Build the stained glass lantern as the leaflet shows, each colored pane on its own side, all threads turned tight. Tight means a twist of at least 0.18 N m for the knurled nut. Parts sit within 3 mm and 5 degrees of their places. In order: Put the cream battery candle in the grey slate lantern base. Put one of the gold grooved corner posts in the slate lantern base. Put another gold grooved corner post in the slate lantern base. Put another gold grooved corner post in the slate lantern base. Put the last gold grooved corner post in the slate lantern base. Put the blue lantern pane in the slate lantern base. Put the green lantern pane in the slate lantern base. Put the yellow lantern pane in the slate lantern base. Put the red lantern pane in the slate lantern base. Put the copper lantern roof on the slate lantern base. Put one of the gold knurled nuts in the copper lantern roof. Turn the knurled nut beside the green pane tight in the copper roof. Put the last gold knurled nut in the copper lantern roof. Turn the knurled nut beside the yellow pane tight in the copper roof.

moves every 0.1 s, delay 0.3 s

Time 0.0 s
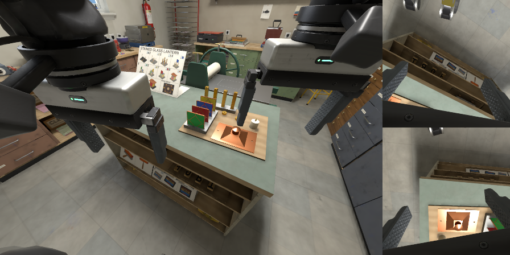C541 R536538296500600500402500519110e601495267 L472545286500600500402500519110e399494290 E511541

hold
R500497500 L500497500
R500490500e500491500 L500490500e500491500
R500483500e500482500 L500483500e500482500
R500482500e501480500 L500482500e500479501
R500487500e501485500 L500487500e500485501
R500493500 L500493500
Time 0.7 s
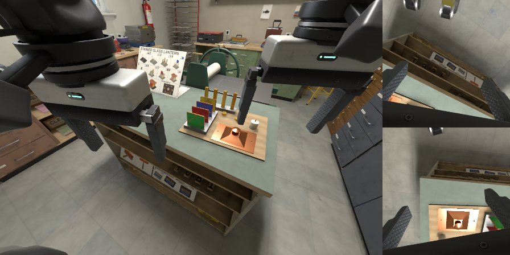C541 R536537296500600500402500519110e601496266 L472544286500600500402500519110e399495289 E511541

hold
R500500500 L500500500
hold
hold
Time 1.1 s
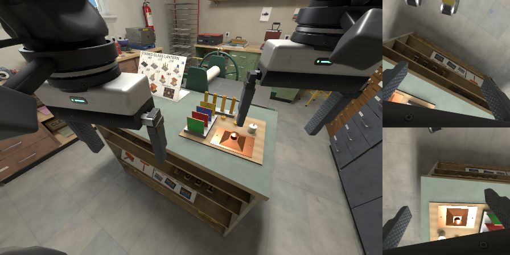C541 R536538296500600500402500519110e601495267 L471545286500600500402500519110e399494290 E511541

B500500502
B500500508
B500500517
B500500527
B500500536
B500500545
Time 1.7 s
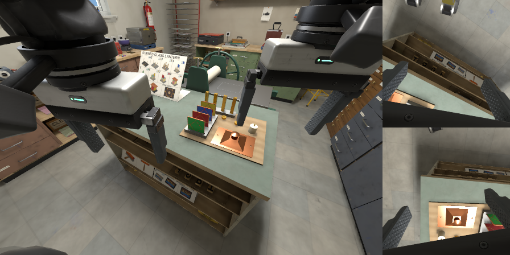C541 R536538296500600500402500519110e601495267 L472545286500600500402500519110e399494290 E511541

L499500500 B500500552
R499500500 B500500559
B500500565
B500500571
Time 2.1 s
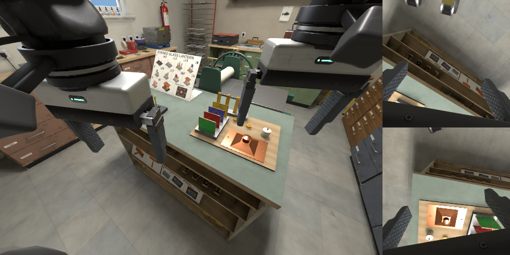C541 R536538296500600500402500519110e601495267 L472545286500600500402500519110e399494290 E511541

B500500575
B500500578
B500500581
B500500582
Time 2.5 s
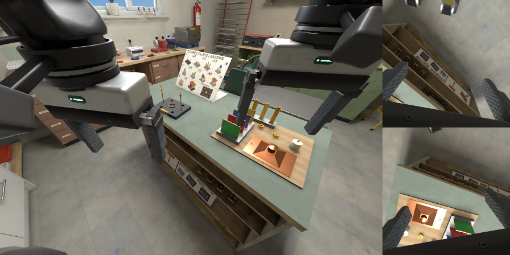C541 R536538296500600500402500519110e601495267 L471545286500600500402500519110e399494290 E511541

B500500583
B500500582
B500500580
B500500576
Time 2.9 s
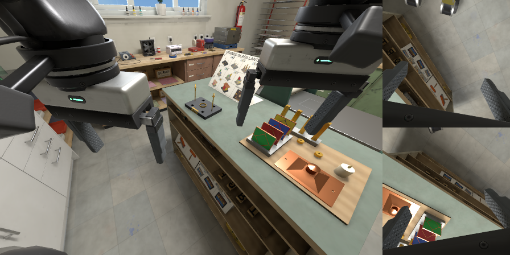C541 R536538296500600500402500519110e601495267 L471545286500600500402500519110e399494290 E511541

B500500572
B500500568
B500500562
B500500555
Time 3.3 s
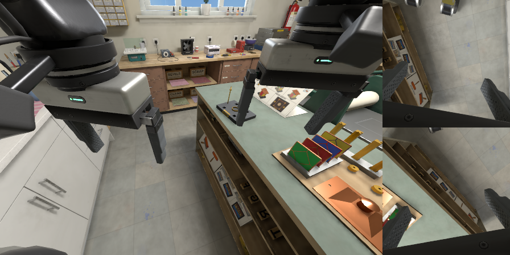C541 R536538296500600500402500519110e600495269 L471545286500600500402500519110e397494287 E511541

B500500547
B500500540
B500500531
B500500522
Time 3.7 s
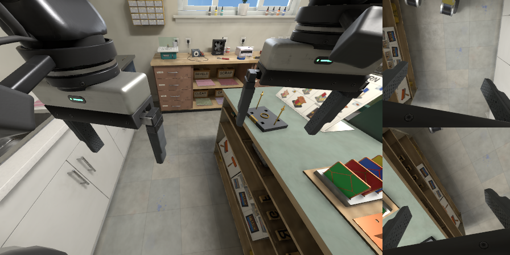C541 R536538296500600500402500519110e601495268 L471545286500600500402500519110e398494288 E511541

R501500500 B500500512
L501500500 B501500504
B507500500
B516500500
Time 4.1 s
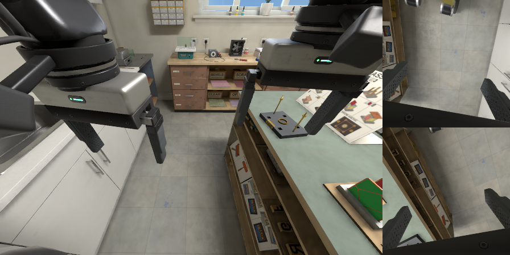C541 R536538296500600500402500519110e601495267 L471545286500600500402500519110e399494289 E511541

B527500500
B536500500
B544500500
B551500500
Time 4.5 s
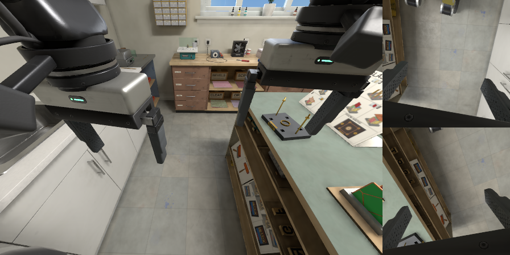C541 R536538296500600501402500519110e601495267 L472545286500600500402500519110e399494290 E511541

B557500500
B562500500
B566500500
B569500500
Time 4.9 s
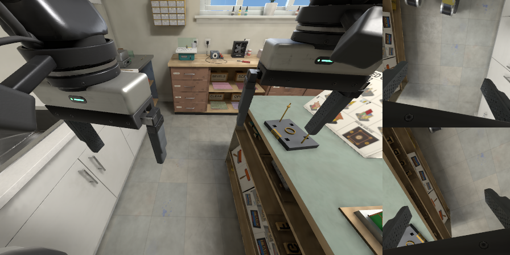C541 R536538296500600501402500519110e602495270 L471545286500600500402500519110e400494293 E511541

B570500500
B570500500
B568500500
B565500500
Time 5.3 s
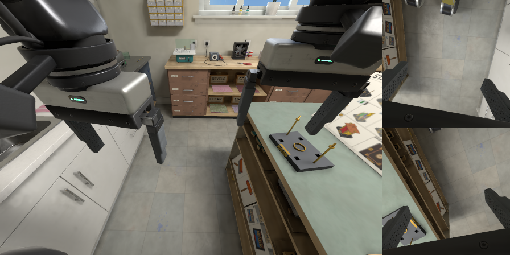C541 R536538296500600500402500519110e601495267 L471545286500600500402500519110e399494290 E511541

B560500500
B555500500
B548500501
B540500501
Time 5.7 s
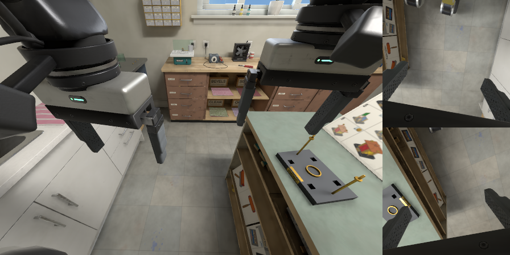C541 R536538296500600500402500519110e601495266 L471545286500600500402500519110e399494290 E511541

B531500500
R500499498 B522500499
B513500500
B505500498
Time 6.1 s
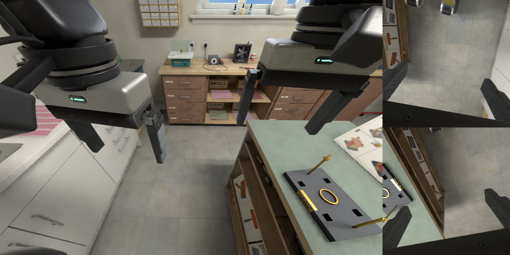C541 R536538296500600500402500519110e602495268 L471545286500600500402500519110e400494291 E511541

B500500490
B499500477
B500500464
L501500501 B501500452
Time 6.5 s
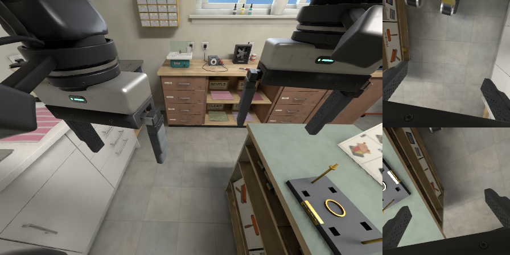C541 R536538296500600500402500519110e602495266 L471545286500600500402500519110e400494290 E511541

R501500500 L501500501 B501500442
B500500433
B500500427
B500500425
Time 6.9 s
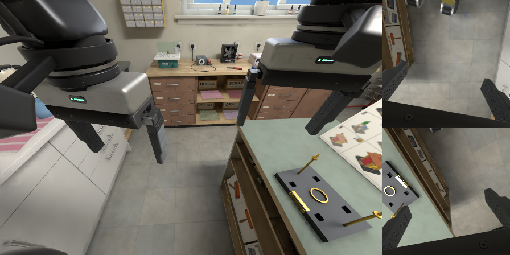C541 R536538296500600500402500519110e602495266 L472545286500600500402500519110e399494290 E511541

B500500425
B500500426
B500500430
B500500438
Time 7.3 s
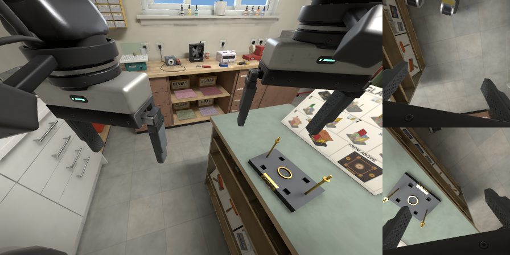C541 R537538296500600500402500519110e602495266 L472545286500600500402500519110e400494290 E511541

L500500500 B500500448
B500500459
B500500471
B500500484
